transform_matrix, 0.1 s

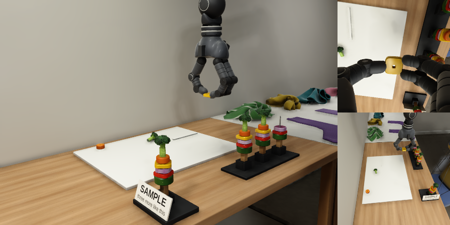R 675 -201 195, 3 -1 -100, -96 28 -3, 26, tips 0 -25 158, 15 24 160, -15 24 160. Camera 291 642 349, 52 -82 -21, -85 -53 -4
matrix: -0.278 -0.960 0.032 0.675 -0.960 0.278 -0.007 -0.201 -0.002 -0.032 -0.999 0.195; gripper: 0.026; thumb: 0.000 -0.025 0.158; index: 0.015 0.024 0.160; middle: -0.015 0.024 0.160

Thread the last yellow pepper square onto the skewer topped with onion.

matrix: -0.287 -0.958 0.012 0.625 -0.958 0.287 -0.009 -0.217 0.005 -0.014 -1.000 0.208; gripper: 0.011; thumb: 0.000 -0.012 0.151; index: 0.015 0.012 0.155; middle: -0.015 0.012 0.155
